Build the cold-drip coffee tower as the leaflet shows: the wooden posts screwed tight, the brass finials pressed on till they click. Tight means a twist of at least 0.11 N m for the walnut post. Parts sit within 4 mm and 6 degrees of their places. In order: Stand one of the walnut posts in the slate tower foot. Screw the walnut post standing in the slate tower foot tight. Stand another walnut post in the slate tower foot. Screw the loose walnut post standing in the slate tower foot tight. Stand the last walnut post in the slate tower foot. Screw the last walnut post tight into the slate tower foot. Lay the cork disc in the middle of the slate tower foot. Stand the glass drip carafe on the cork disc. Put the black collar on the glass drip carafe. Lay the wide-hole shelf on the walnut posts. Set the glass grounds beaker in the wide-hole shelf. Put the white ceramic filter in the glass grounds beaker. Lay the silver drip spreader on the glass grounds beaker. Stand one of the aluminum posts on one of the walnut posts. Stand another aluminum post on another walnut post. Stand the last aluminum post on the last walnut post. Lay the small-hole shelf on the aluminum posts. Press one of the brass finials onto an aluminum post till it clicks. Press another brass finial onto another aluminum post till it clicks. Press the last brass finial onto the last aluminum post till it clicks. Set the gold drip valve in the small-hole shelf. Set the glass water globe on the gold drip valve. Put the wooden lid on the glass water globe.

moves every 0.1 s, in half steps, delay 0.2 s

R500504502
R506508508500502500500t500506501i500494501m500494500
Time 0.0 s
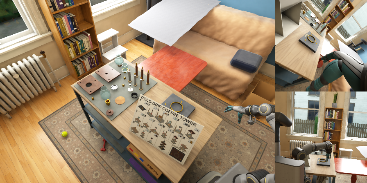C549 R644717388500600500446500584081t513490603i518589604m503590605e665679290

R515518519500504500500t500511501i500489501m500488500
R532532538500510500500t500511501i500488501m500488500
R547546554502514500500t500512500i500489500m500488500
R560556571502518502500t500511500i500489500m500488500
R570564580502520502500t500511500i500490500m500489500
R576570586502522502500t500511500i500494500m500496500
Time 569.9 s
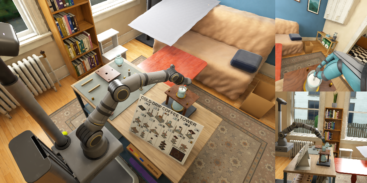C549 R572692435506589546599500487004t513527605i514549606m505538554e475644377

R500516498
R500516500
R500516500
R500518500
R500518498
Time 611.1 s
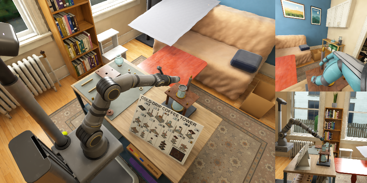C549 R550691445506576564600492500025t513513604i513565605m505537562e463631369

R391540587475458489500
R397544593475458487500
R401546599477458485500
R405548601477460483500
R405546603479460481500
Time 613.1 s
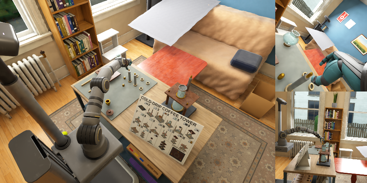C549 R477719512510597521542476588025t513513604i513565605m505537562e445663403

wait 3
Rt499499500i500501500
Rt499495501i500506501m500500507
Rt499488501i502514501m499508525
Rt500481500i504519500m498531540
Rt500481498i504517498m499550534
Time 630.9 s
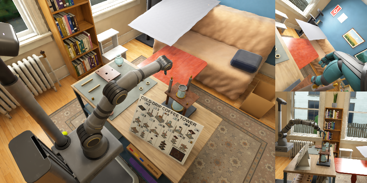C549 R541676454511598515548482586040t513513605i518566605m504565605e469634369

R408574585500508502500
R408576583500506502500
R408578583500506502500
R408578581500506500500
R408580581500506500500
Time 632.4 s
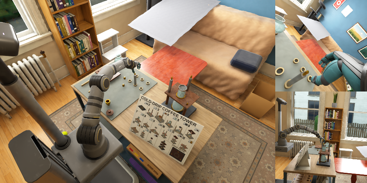C549 R491718499510599512559484579040t513513605i518566605m504565605e446656400

hold
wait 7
R504500498
hold
hold
hold
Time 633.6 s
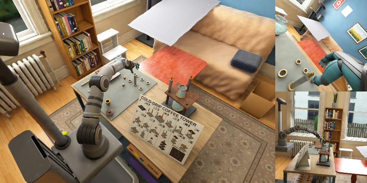C549 R490719500510599513559484579040t513513605i518566605m504565605e445656401

hold
R500518500
R500534498
R500550498
R502556498
R502560498
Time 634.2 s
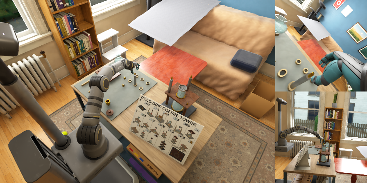C549 R490722500510599513559484579040t513513605i518566605m504565605e445658401

R502558500
R502552498
R502540498
R502526498
hold
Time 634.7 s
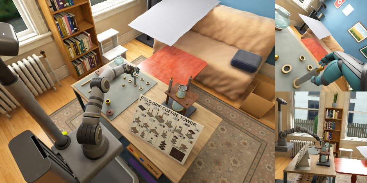C549 R490732500510599513559484579040t513513605i518566605m504565605e445663403

hold
hold
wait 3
Rt500506500i500495500m500495500
hold
Rt500506500i500495500m500495500
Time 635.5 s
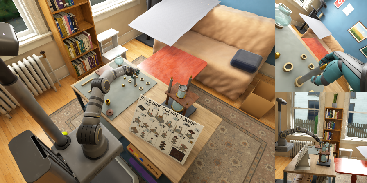C549 R490735500510599513559484579038t513514605i518565605m504564605e445664404

Rt500505500i500495500m500495500
Rt499505500i500495500m500495500
Rt499505500i500495500m500495500
Rt500505500i500495500m500495500
Rt500505500i500495500m500495500
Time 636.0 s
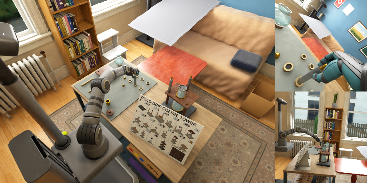C549 R490735500510599513559484579022t513522605i518557605m504556605e445664404

Rt500506500i500495500m500495500
Rt500501499i500500499m500495500
Rt500504499i500498500m499500500
Rt501509498i500495499m500499499
Rt501514496i499492498m500498498
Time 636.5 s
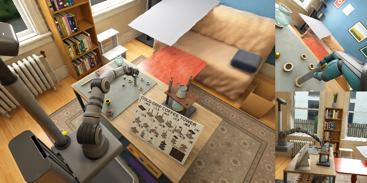C549 R490735500510599513559484579016t513524605i518554605m504551606e445664404

Rt501514496i499491497m500496498
Rt501514496i499490497m500495498
hold
R500494500i500490497
R500482500
R502462496t501515495
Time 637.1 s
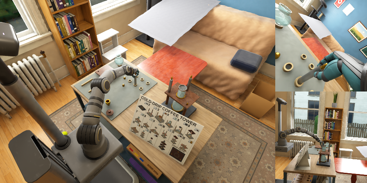C549 R490735500510599513559484579013t512526605i518553606m503551605e445664404

R507444490500502500500i499490496
R519430473i499489496
R539424450500504500500
R556422425500506500500
R569424407500508500500
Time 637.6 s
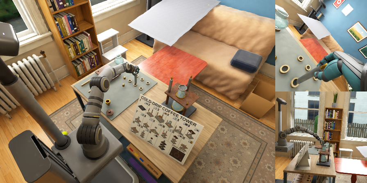C549 R492724497510599513560484578013t512527605i518553605m503551605e445656401

R575428398498508500500
R577428396498508500500
R580430394498508500500
R580428394500508500500
R580428394500508500500
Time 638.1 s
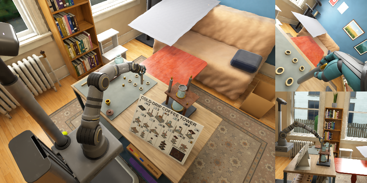C549 R506709478511599512564484575013t512527605i518553605m503551605e450639388

R578428394
R579430396500508502500
R581432396498508500500
R587436398498510500500
R591438401498510500500t503515495
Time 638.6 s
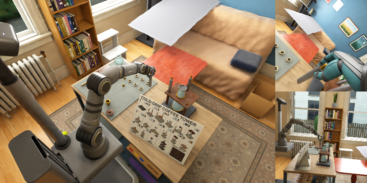C549 R522695457511599512568483572013t512527605i518553605m503551605e455629373

R597444403500510500500
R603448407500510500500
R609452411500512500500
R615458414500514500500
R616462418500514500500
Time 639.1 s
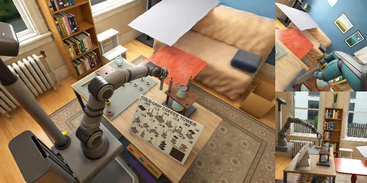C549 R541683439512599511573484567013t513527605i518553605m503551605e460627364

R618466418500514500500
R620476422500518500500
R624494424500522500500
R618518432500524500500
R605544443500524498500
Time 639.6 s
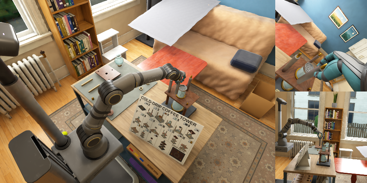C549 R564677423513599509580484558013t513527605i518553605m503551605e471632363

R580556460500520498500
R549558476500514498500
R523546489
hold
R502514498
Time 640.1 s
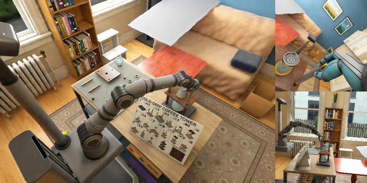C549 R580686415514599508586484548013t513527605i518553605m503551605e480641365

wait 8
R498502500
hold
hold
R498502500
hold
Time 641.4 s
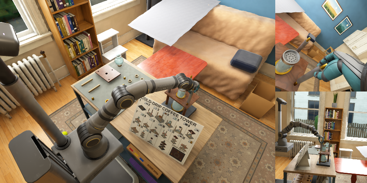C549 R580688415514599508586484548013t513527605i518553605m503551605e480641365

hold
hold
R494504496
R488506493
hold
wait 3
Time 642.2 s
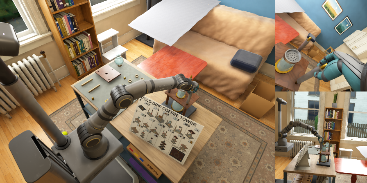C549 R578688414515599508586484548013t513527605i518553605m503551605e479639364

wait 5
R502502498
R504502498
hold
hold
hold
hold
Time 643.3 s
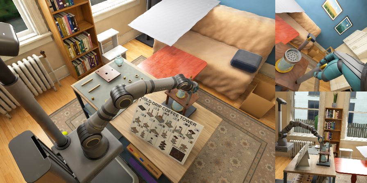C549 R579688414514599508586484548013t513527605i518553605m503551605e479640364

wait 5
R500502500
R500504500
R500506502
R500508502
R500508500
R500508500
R500510498
R500512500
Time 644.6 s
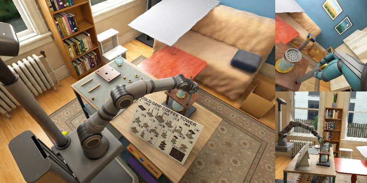C549 R579689414514599508586484548013t513527605i518553605m503551605e480640364

R500514500
R500514500
R500514500
R500514498
R500516498
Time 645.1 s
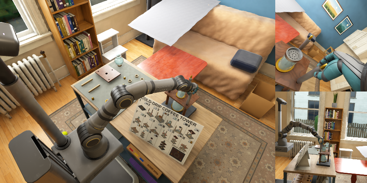C549 R579691414514599508586484548013t513527605i518553605m503551605e480640364

R500516498
hold
R500508500
hold
hold
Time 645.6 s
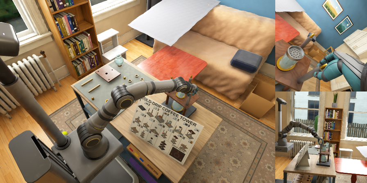C549 R579694414514599508586484548013t513527605i518553605m503551605e480640364

hold
Rt501511497i499491498
Rt500504499i500497499m500499499
Rt500499500i500501500m500501500
Rt500499500m500502500
Rt500498500i500502500m500502500
Rt500498500i500502500m500503500
Rt500494500i500506500m500505500
Rt500490500i500510500m500511501
Rt500486500i499514500m500515501
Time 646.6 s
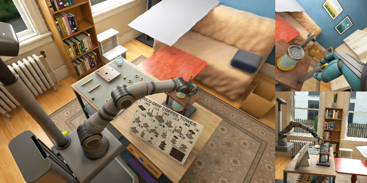C549 R579694414514599508586484548021t512523605i518557606m503555605e480640364

Rt500483500i499517500m500517500
Ri499511500m500513500
hold
hold
hold
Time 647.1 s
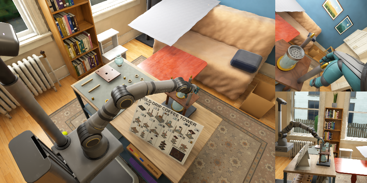C549 R579694414514599508586484548059t512504605i517575606m503575606e480640364

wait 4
R500498500
R500482498
R500462498
R500442498
R498430500
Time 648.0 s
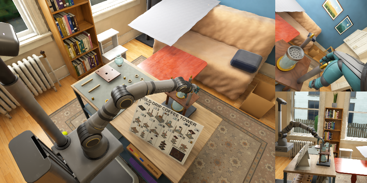C549 R579692414514599508586484548061t512503605i517575606m503576606e480640364

R486422505500496500500
R467424512500490500500
R433438527500480502500
R402460539500470502500
R381484548498464504500
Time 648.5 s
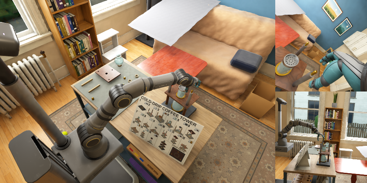C549 R575677416514599508584484551061t512503605i517575606m503576606e476637363

R373506552498458504500
R377532554496456504500
R383552554496452504500
R389572554496452504500
R395582555498452504500
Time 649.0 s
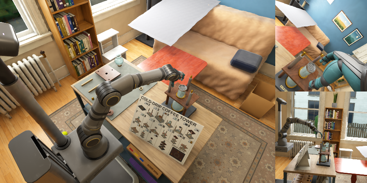C549 R551678426510599510567486572061t512503605i517575606m503576606e465628358

R403590555498452504500
R409594557496450504500
R417600560496450504500
R423600562496452502500
R433596559498456502500
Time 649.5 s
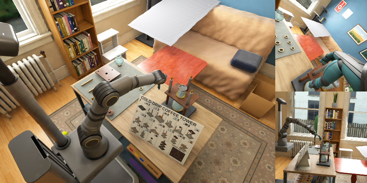C549 R531695437505599509540489591061t512503605i517575606m503576606e466628358

R443586551498460502500
R458566540498470502500
R471548527498478502500
R483528515
hold
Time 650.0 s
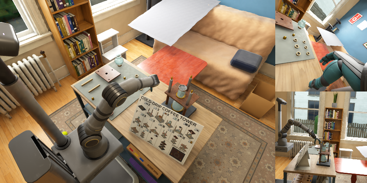C549 R520710447502600508516492598061t512503605i517575606m503576606e473634362

hold
hold
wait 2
B495505500
B485515500
B474526500
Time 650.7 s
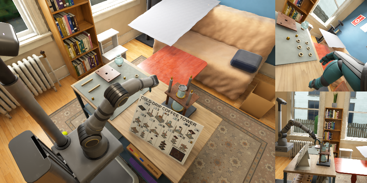C549 R519712448501600508513492599061t512503605i517575606m503576606e474635362

B465535500
B459541500
B456545500
B456545499
B458541499
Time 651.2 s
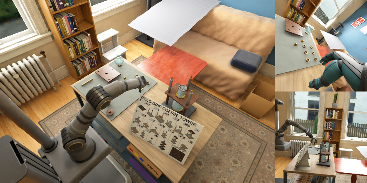C549 R496712446501600508513492599061t512503605i517575606m503576606e451637364

B464535500
B473526500
B484516500
R510502507 B493507500
B497506500
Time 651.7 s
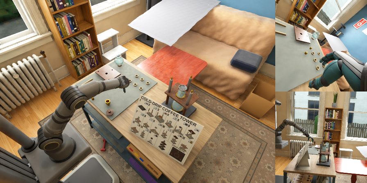C549 R472712446501600508513492599061t512503605i517575606m503576606e429637364

B495511500
B491519500
B487527500
B484534499
B481540499
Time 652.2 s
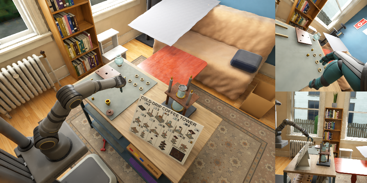C549 R466712448501600508513492599061t512503605i517575606m503576606e421637367

B478545499
B476551500
B474556500
B472560499
B470563499
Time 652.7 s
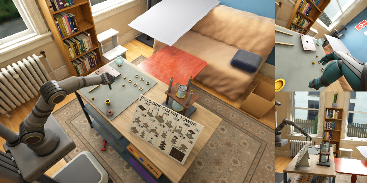C549 R443712456501600508514492599061t512503605i517575606m503576606e397637375

B468566499
B467569499
B466571499
B466571499
R506502504 B466570499
